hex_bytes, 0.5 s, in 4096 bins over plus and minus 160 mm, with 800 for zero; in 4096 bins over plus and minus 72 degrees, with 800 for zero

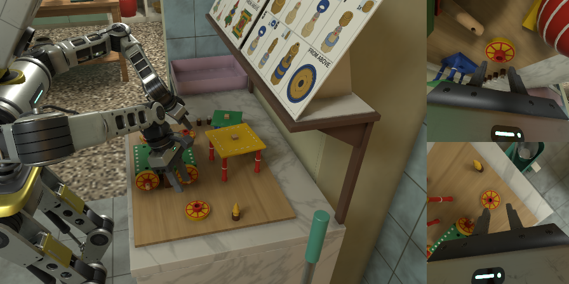R -88 629 708, 33 94 -10, -31 0 -95, 36. L -113 703 1118, 37 87 34, -67 -1 74, 46. Base. Camera 775, 0 58 82, 100 1 0

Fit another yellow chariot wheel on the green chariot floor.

800800800800800800ACA8857F594280080080095C800800800
